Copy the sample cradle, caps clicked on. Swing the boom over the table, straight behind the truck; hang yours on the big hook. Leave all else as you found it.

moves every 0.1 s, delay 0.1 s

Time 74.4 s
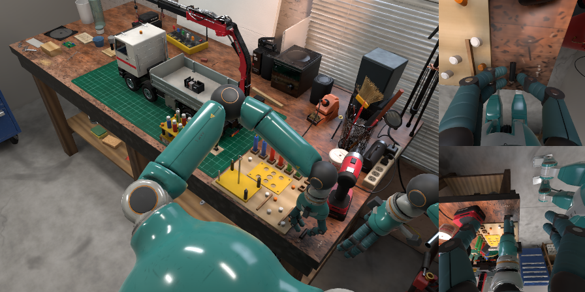C543 R584684370475594523434500425110t500436646i512563647m488563647e630641289 L563719394500600500576500435016t500517645i512484646m488484647e505634432

L500505500
L500505500
L500505500
L500505500
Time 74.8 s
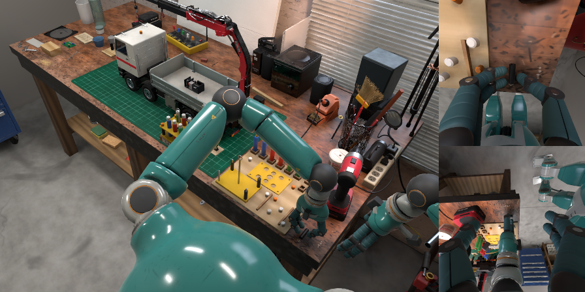C543 R584684370475594523434500425110t500436646i512563647m488563647e630641289 L563722394500600500576500435016t500517645i512484646m488484647e505635432

L500505500
L500505500
L500504500
L500500500
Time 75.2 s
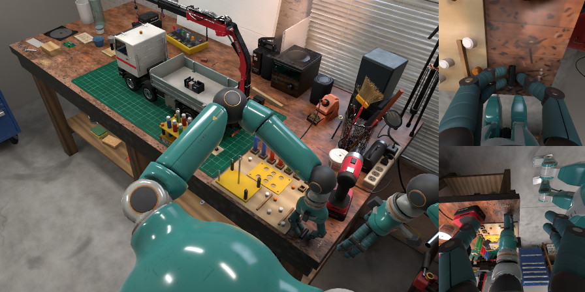C543 R584684370475594523434500425110t500436646i512563647m488563647e630641289 L563723394500600500576500435016t500517645i512484646m488484647e506636433

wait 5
Lt500501500
L500501500t500497500i500504500m500505500
Lt500496500i500505500m500506500
hold
Lt500496500i500505500m500506500
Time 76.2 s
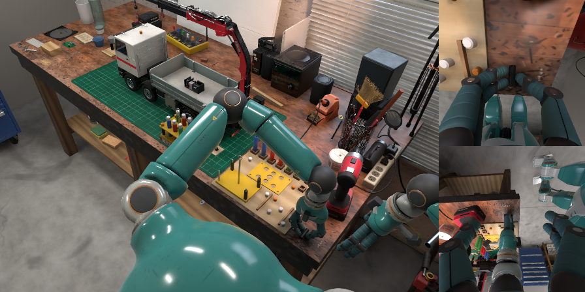C543 R584684370475594523434500425110t500436646i512563647m488563647e630641289 L563723394500600500576500435009t500514645i512488647m488488647e506636433

Lt500501500i500505500m500506500
Lt500498499i500501499m500502499
Lt500496498i500502498m500503498
L500499500i500501499m500502498
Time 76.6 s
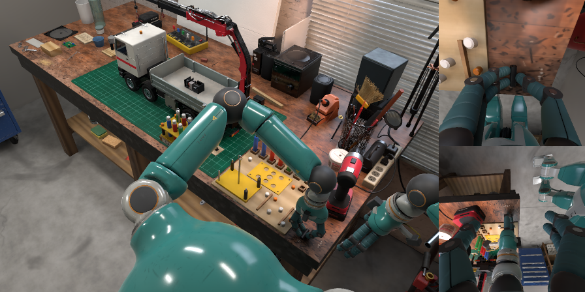C543 R584684370475594523434500425110t500436646i512563647m488563647e630641289 L563723394500600500576500435008t500514645i512489646m488490647e506636433

L500496500t500494499i500502500m500503499
L500489500t500495499i500502500
L500482500i500503499
L500473500m500503499
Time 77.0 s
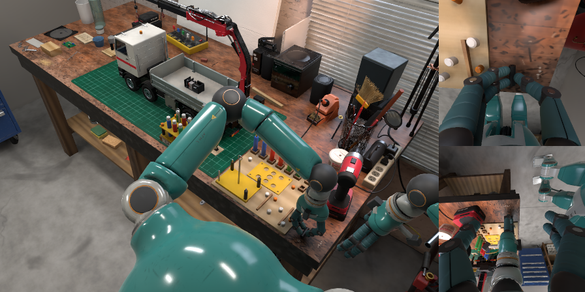C543 R584684370475594523434500425110t500436646i512563647m488563647e630641289 L563719394500600500576500435005t500512645i512489647m488490647e505634432

L498468504i500504499m500504499
L492474518499500500500
L487486534498501499500
L487495544498501498500
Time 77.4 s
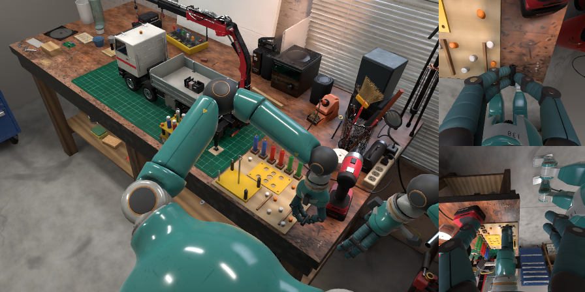C543 R584684370475594523434501425110t500436646i512563647m488563647e630641289 L560708402501600499576499435005t500512645i512490647m488491647e496630436

L493499548498501498500e471506518
L505500547498501498500e483508512
L516500545498500498500e495511507
L526499540499500498500
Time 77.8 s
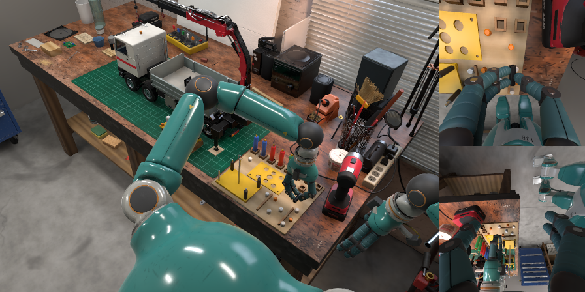C543 R584684370475594523434501425110t500436646i512563647m488563647e630641289 L561708422504600496575494434005t500512645i512490647m488491647e488634442

L533500534499501498500
L536500525499501498500
L532504518499500498500
L521510510
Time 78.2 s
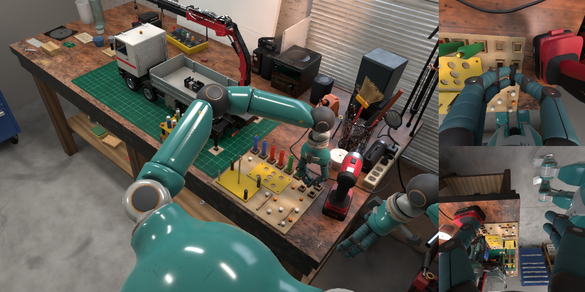C543 R584684370475594523434501425110t500436646i512563647m488563647e630642289 L575709434506600493575491434005t500512645i512490647m488491647e497640440

L510516505500501499500
L504516501
L501511500
L500506500
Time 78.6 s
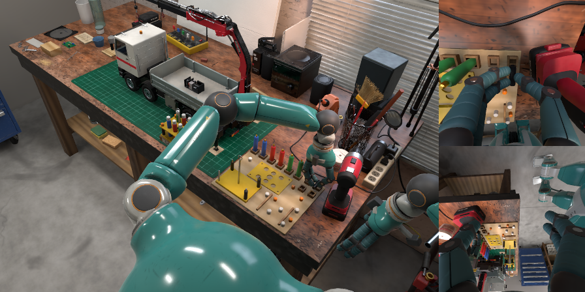C543 R584684370475594523434500425110t500436646i512563647m488563647e630642289 L577715435507600493574490433005t500512645i512490647m488491647e500645440

L500503500
L500502500
L500502500
hold
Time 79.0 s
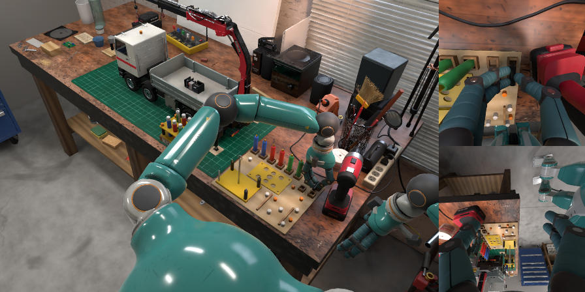C543 R584684370475594523434500425110t500436646i512563647m488563647e630642289 L577716435507600493574490433005t500512645i512490647m488491647e500645440

hold
hold
L499501499
L498503498
L498504499
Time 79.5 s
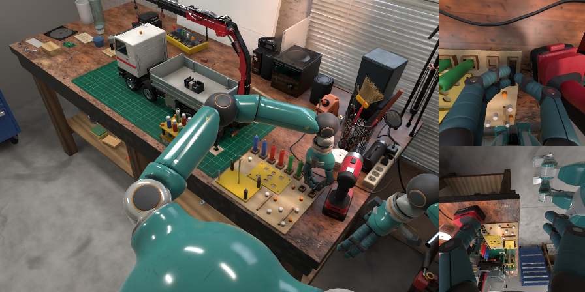C543 R584684370475594523434500425110t500436646i512563647m488563647e630642289 L577716435507600493574490433005t500512645i512490647m488491647e499645440

L499504500
L500505500
L500505500
L500505500
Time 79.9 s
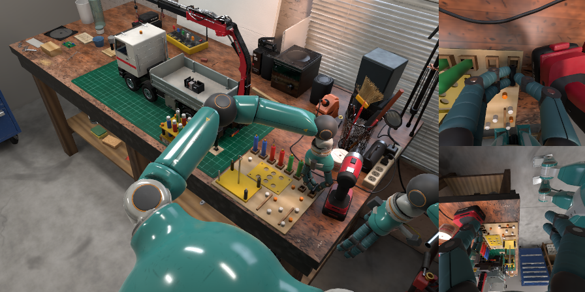C543 R584684370475594523434501425110t500436646i512563647m488563647e630642289 L577718435507600493574490433005t500512645i512490647m488491647e499646441

L500500500
hold
hold
hold
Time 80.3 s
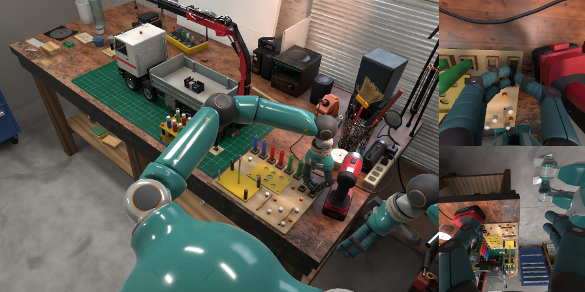C543 R584684370475594523434500425110t500436646i512563647m488563647e630642289 L577718435507600493574490433005t500512645i512490647m488491647e499646441

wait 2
Lt500498499i500501499m500501499
Lt500500501i500501500m500501500
Lt500502500i500498500m500498500
Lt500503500i500497500m500497500
Lt500504499i500495500m500496500
Lt500506500i500493500m500492500
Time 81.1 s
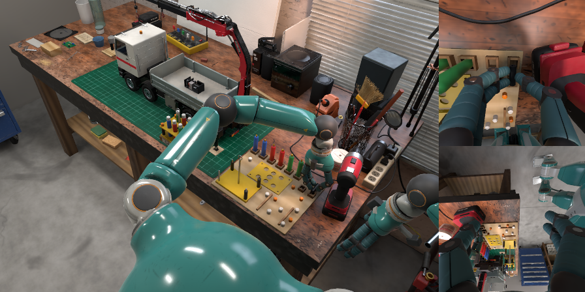C543 R584684370475594523434500425110t500436646i512563647m488563647e630642289 L577718435507600493574490433009t500515646i512488647m488489647e499646441

Lt500504500m500494500
hold
hold
hold
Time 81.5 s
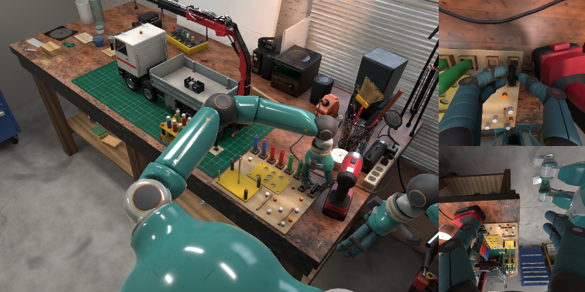C543 R584684370475594523434500425110t500436646i512563647m488563647e630642289 L577718435507600493574490433020t500519646i512482647m488482647e499646441

L500497500502500499500t500498499i500502499m500502499
L500491499505501498500t500492497i500506498m500507498
L499488499511504495500t500497499i500502499m500503499
L498490499520508492500t500492497i500506498m500507498
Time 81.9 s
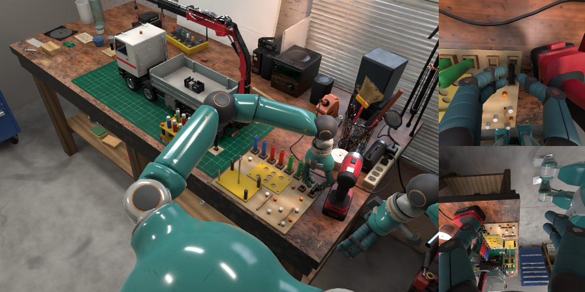C543 R584684370475594523434500425110t500436646i512563647m488563647e630642289 L577715435511599501572493431012t500514644i512485645m488486646e498642440

L498492498525510489500t500501502i500500501m500499501
L498493498526510488500t500498500i500502500m500502500
L498494498526510487500t500503502i500499501m500497501
L499494498526510486500t500502501i500499501m500498501
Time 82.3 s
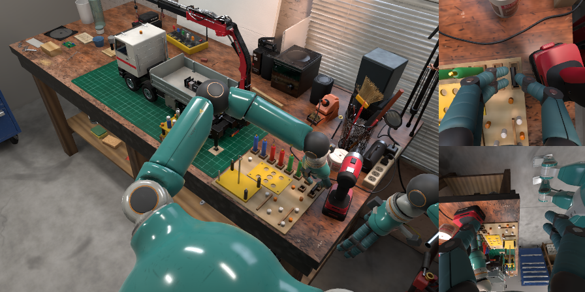C543 R584684370475594523434500425110t500436646i512563647m488563647e630642289 L577711435530589535561511422009t500513644i512487646m488487646e494632438

L500496498525511486500
L501501498525511485500
L502505498522509486500
L502508498516507488500
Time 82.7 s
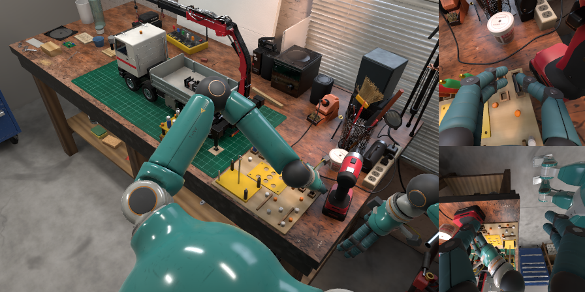C543 R584684370475594523434500425110t500436646i512563647m488563647e630642289 L577711434553564556553527420013t500515645i512485647m488485647e496632437

L501508499510505492500
L500507500
L500504500
L500501500501500500500
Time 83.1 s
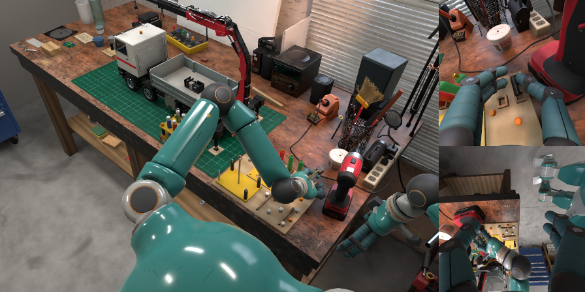C543 R584684370475594523434500425110t500436646i512563647m488563647e630642289 L578713434559555559552530420013t500515645i512485647m488485647e498636438

L500500500
hold
hold
L500505499
L499510497
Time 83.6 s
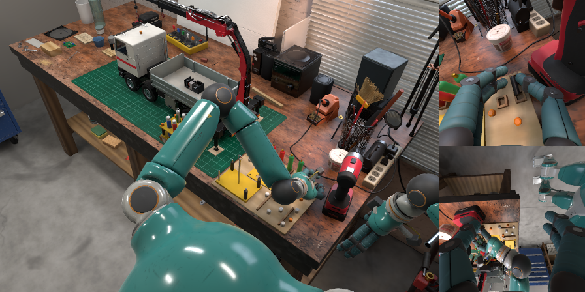C543 R584684370475594523434500425110t500436646i512563647m488563647e630642289 L578714434559554560552531420013t500515645i512485647m488485647e499637438

L499512498e505507500
L500510500e504503499
L500506500
L500504499
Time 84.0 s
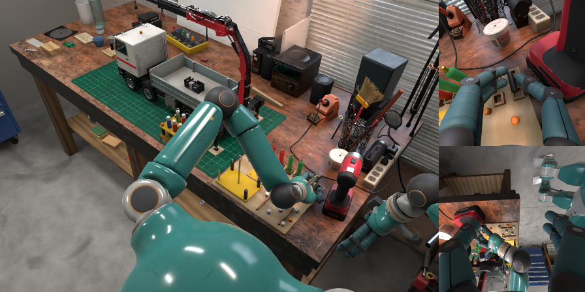C543 R584684370475594523434500425110t500436646i512563647m488563647e630642289 L577718433559554560552531420013t500515645i512485647m488485647e500639438

L500501500
hold
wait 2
Lt500496500i500504500m500504500
Li500505500m500505500
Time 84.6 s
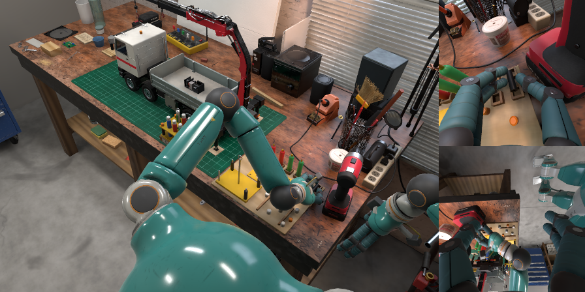C543 R584684370475594523434500425110t500436646i512563647m488563647e630642289 L577719433559554560552531420013t500515645i512485647m488485647e501640438

Lt500495500i500505500m500505500
Lt500495500i500505500m500506500
Lt500501500i500505500m500501499
Li500505500
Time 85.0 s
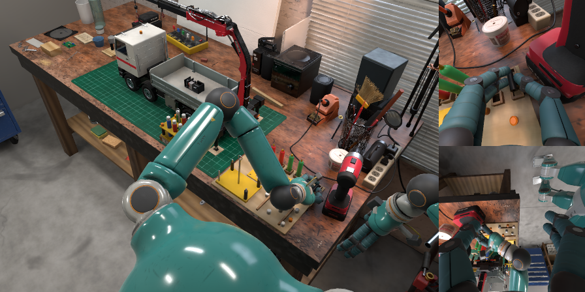C543 R584684370475594523434500425110t500436646i512563647m488563647e630642289 L577719433559554560552531420004t500511646i512491647m488489648e501640438

Lt500497498i500501499m500505498
Lt500493498i500501499
hold
L500498500t500495499
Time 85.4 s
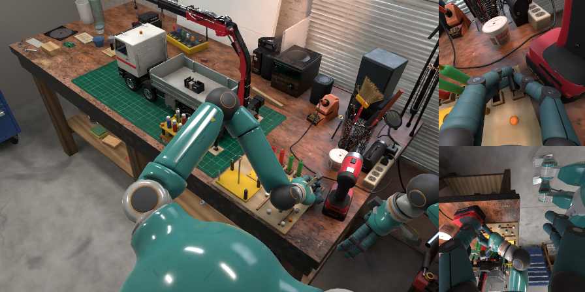C543 R584684370475594523434500425110t500436646i512563647m488563647e630642289 L577719433559554560552531420002t500510645i512494646m488489647e501640438

L500494500m500506498
L500487500t500497499
L499482499498500501500
L495484498490500509500
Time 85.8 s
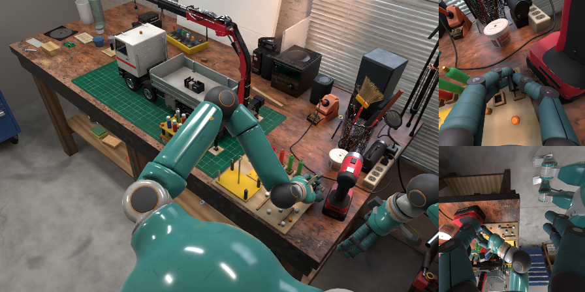C543 R584684370475594523434500425110t500436646i512563647m488563647e630642289 L577715433559554559552531420002t500510645i512494646m488488648e498636438

L489488498482500517500
L486491496476500520500
L486494495474500521500
L487497495474500522500
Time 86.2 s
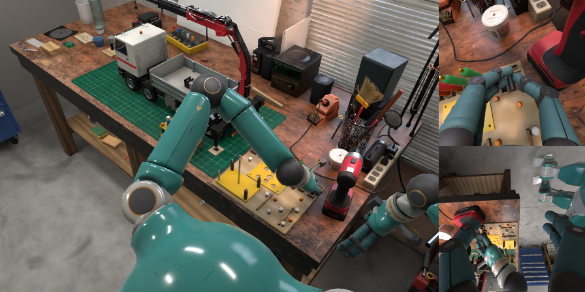C543 R584684370475594523434501425110t500436646i512563647m488563647e630642289 L572711431543580541546519413002t500510645i512494646m488488648e488627439

L487498495474500522500
L486499494474500523500
L486500494474500523500
L486501494474500523500
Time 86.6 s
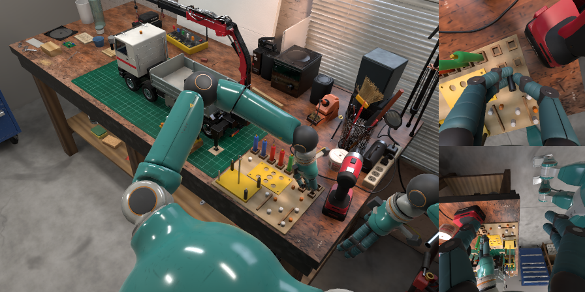C543 R584684370475594523434500425110t500436646i512563647m488563647e630642289 L566710429514599506543500410002t500510645i512494646m488488648e489632441

L487503495474501523500e521525500
L488506496474501522500
L489508496476500521500
L492512497482500517500
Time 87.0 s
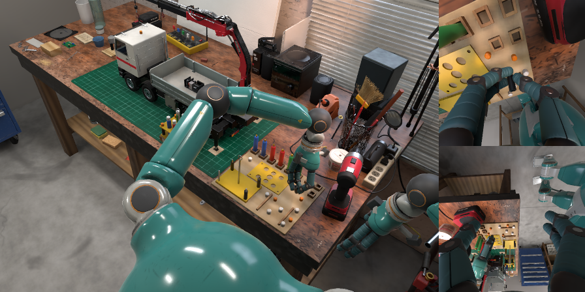C543 R584684370475594523434501425110t500436646i512563647m488563647e630642289 L559712426482593468546480413002t500510645i512494646m488488648e498645441

L496514499488500511500
L498512500
L500507500499500502500
L500503500
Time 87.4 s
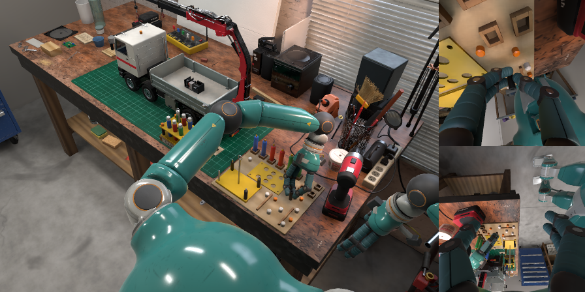C543 R584684370475594523434500425110t500436646i512563647m488563647e630642289 L557717425470584455549473417002t500510645i512494646m488488648e503652439

hold
hold
hold
L500501501
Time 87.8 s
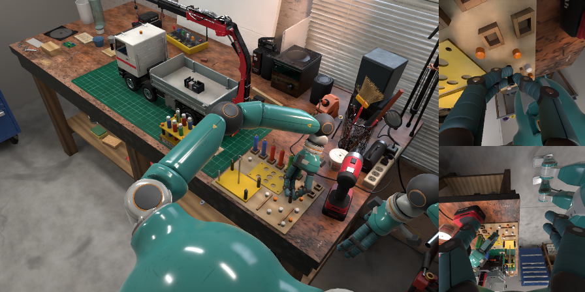C543 R584684370475594523434500425110t500436646i512563647m488563647e630642289 L557717425469584455549473417002t500510645i512494646m488488648e504652439

L500502501
L500502500
hold
hold
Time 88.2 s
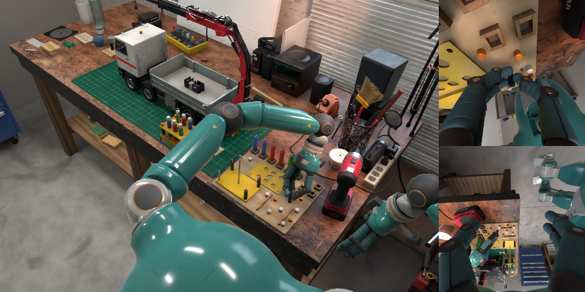C543 R584684370475594523434500425110t500436646i512563647m488563647e630642289 L557718425469584455549473417002t500510645i512494646m488488648e504652439

L500501500
L500502500
L500504500
L500505500
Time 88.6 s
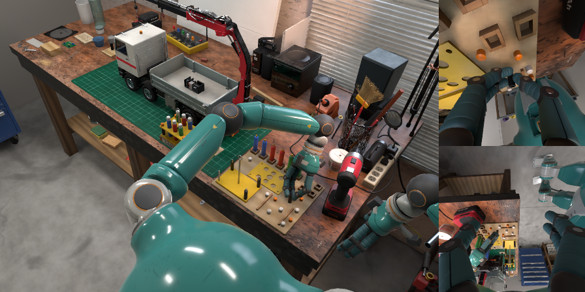C543 R584684370475594523434500425110t500436646i512563647m488563647e630642289 L557718425469584455549473417001t500510645i512494646m488489648e504653439

L500499500
hold
hold
hold
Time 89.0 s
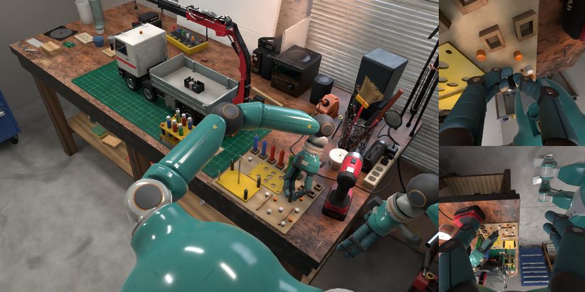C543 R584684370475594523434500425110t500436646i512563647m488563647e630642289 L557718425469584455549474417002t500510646i512494646m488489648e504653439

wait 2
Lt500498499m500504499
Lt500499500m500501500
Lt500501500i500499500m500499500
Lt500503500i500497500m500498500
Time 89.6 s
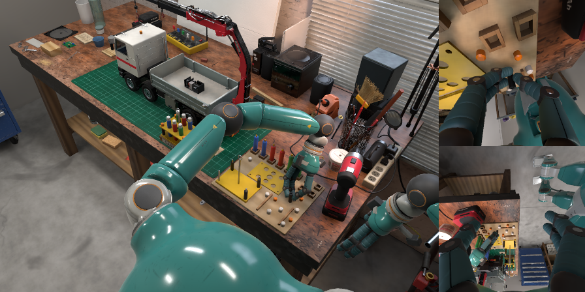C543 R584684370475594523434500425110t500436646i512563647m488563647e630642289 L557718425469584455549473417002t500511646i512494646m488488648e504653439

Lt500504500i500496500m500497499
Lt500506500i500493500m500495499
Lt500509500i500488501m500492499
hold
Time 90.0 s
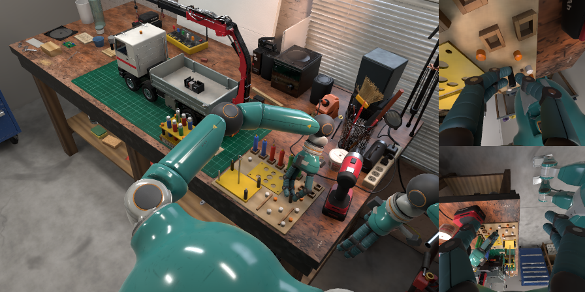C543 R584684370475594523434500425110t500436646i512563647m488563647e630642289 L557718425469584455549473417012t500516646i512489646m488484647e504653439

Lm500496500
hold
hold
Li500499500
hold
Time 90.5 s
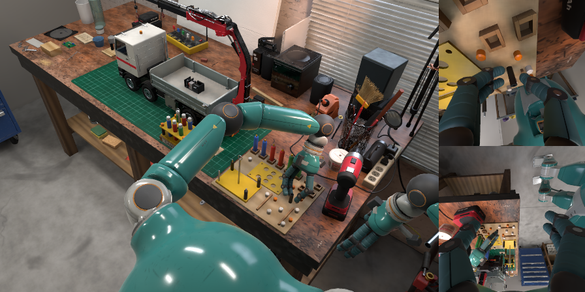C543 R584684370475594523434500425110t500436646i512563647m488563647e630642289 L557718425469584455549473417025t500522646i512480647m488479647e504653439

hold
L503494504
L505487507
L506483508503500498500
L505484507507499496500
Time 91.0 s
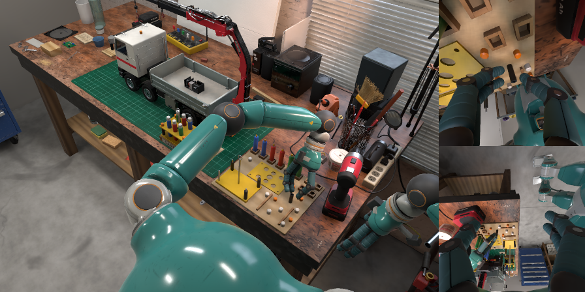C543 R584684370475594523434500425110t500436646i512563647m488563647e630642289 L559714428470585456549474417025t500522646i512480647m488479647e505651438

L502487504510498493500
L500492501513498491500
L499493500514498491500
L499494500514498491500
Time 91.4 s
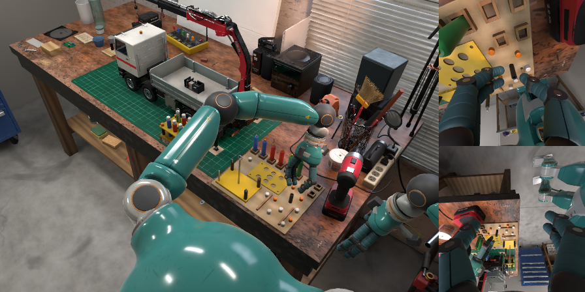C543 R584684370475594523434500425110t500436646i512563647m488563647e630642289 L560710429481594472549484414025t500522646i512480647m488479647e498642440

L499494499514498491500
L498494499514498491500
L498493499515498490500e485475497
L499493499513498491500
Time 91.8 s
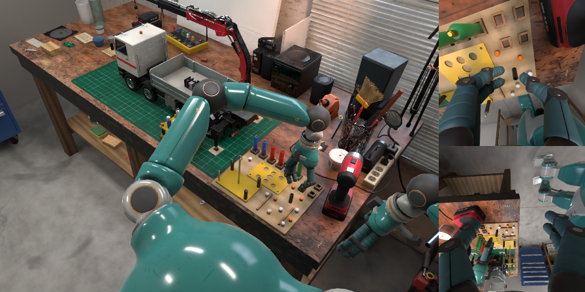C543 R584684370475594523434500425110t500436646i512563647m488563647e630642289 L560707429495600493550496413025t500522646i512480647m488479647e490632440

L499490498508499495500
L497488498503499498500t500495500i500504500m500505500
L491490491t500494498i500505499m500505499
L485496485500499500500t500496500i500504500m500504500
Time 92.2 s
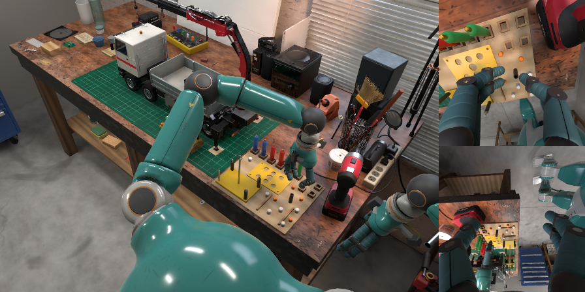C543 R584684370475594523434500425110t500436646i512563647m488563647e630642289 L558703427500600500551500414019t500518645i512482647m488482647e486627439

L486507486500498500500t500494498i500505498m500505498
L491515491t500489496i500509497m500509497
L496517496499499501500t500501500i500500501m500500501
L499513499i500497501m500497501
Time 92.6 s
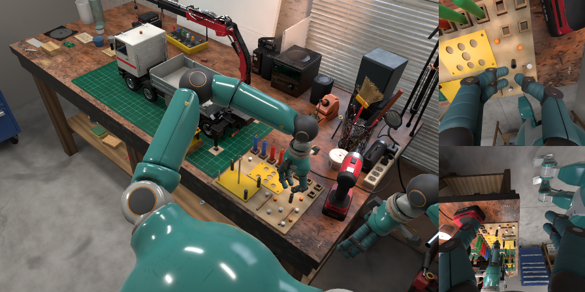C543 R584684370475594523434500425110t500436646i512563647m488563647e630642289 L554707423500600500553500415005t500510643i512489645m488489645e485627440

L500509500t500507503
L500505500
hold
hold
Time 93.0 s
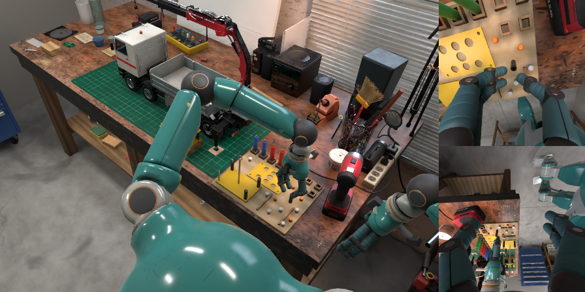C543 R584684370475594523434500425110t500436646i512563647m488563647e630642289 L554710423500600500553500415016t500517646i512484646m488484646e485629441

hold
L502507499
L504513498
L503514499e507504499
L501510500
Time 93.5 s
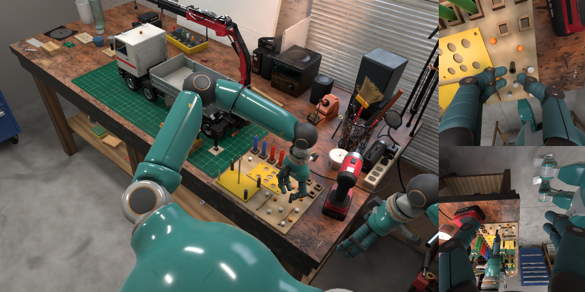C543 R584684370475594523434500425110t500436646i512563647m488563647e630642289 L555713422500600500553500415017t500517646i512484646m488484646e487630441

L500505500
hold
hold
Lt500495500i500503500m500504500
